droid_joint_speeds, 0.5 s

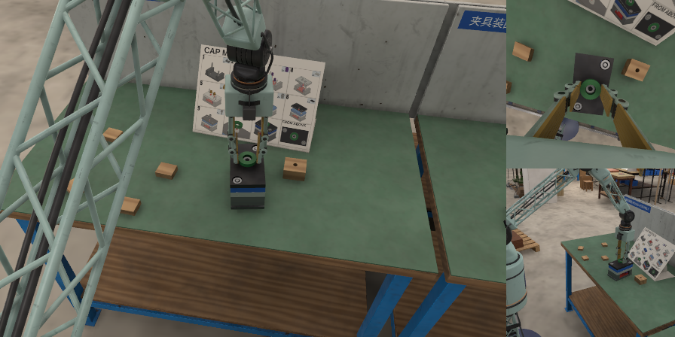R joints 10 47 96 0 36 -21, 840 -137 148, 0 0 -100, 19 -98 0, 52. Torso joints 253. Base. Camera 11 -265 943, 69 9 -71, 15 -99 2

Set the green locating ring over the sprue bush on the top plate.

[0.00, 0.02, 0.00, 0.00, -0.02, 0.00, 0.75, 0.000, 0.000, 0.000, 0.000]
